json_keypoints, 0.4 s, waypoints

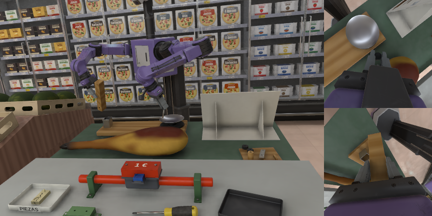R 474 5 1029, -39 18 -90, -86 -41 29, 45. L 251 435 988, -46 4 -88, -1 100 5, 20. Base. Camera 931 1585 1383, -48 -83 -29, -85 52 -9
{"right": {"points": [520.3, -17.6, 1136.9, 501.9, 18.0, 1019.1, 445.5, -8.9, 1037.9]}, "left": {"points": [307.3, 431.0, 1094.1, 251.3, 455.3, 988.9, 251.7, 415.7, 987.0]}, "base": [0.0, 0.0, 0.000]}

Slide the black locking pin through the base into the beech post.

{"right": {"points": [538.5, 21.0, 1121.7, 502.9, 87.7, 1024.5, 463.8, 48.8, 1027.8]}, "left": {"points": [318.8, 276.1, 1087.1, 281.9, 283.1, 972.7, 290.0, 264.8, 970.7]}, "base": [0.1, 0.0, 0.000]}
